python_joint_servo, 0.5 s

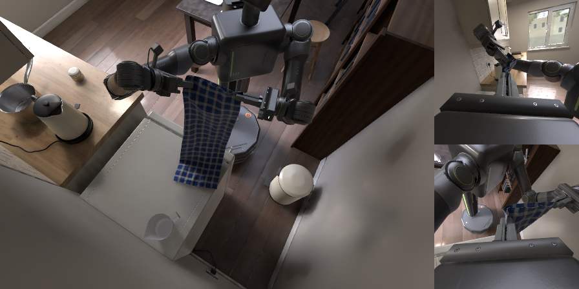R joints 52 84 103 155 -106 109, 333 -315 480, -20 75 -63, 76 52 39, 2. L joints 69 -13 86 97 -90 138, 428 -162 488, -52 -85 0, -84 51 -21, 3. Torso joints 716. Camera 836 -354 1103, -38 11 -92, 25 97 1
right.servo_j([0.904, 1.463, 1.790, 2.697, -1.846, 1.904])
right.gripper.move(0.002)
left.servo_j([1.200, -0.226, 1.502, 1.692, -1.566, 2.414])
left.gripper.move(0.003)
torso.move(0.716)

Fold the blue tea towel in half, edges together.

right.servo_j([0.822, 1.405, 2.078, 2.712, -1.810, 1.976])
right.gripper.move(0.000)
left.servo_j([0.980, -0.304, 1.683, 1.693, -1.741, 2.419])
left.gripper.move(0.000)
